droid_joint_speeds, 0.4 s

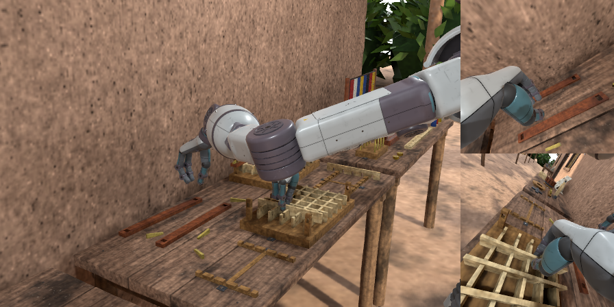R joints 59 35 -67 98 75 -55 -33, 599 22 76, 0 5 -100, 14 99 5, 0, tips 22 45 152, 25 68 155, 9 56 79. L joints 76 39 -73 84 41 -62 51, 849 196 174, 1 0 -100, -100 -2 -1, 22, tips 21 -37 153, 30 -79 155, 6 -79 154. Torso joints 541. Base. Camera -139 1441 754, 54 -79 -30, -83 -56 0

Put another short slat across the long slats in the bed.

[-0.02, -0.01, -0.01, -0.03, -0.01, 0.02, -0.03, 1.00, 0.000, 0.000, 0.000, 0.000, 0.000, 0.000, 0.000, 0.000, 0.000, 0.00, 0.00, 0.00, 0.00, 0.00, 0.00, 0.00, 0.81, 0.000, 0.000, 0.000, 0.000, 0.000, 0.000, 0.000, 0.000, 0.000, 0.000, 0.000, 0.000, 0.000]
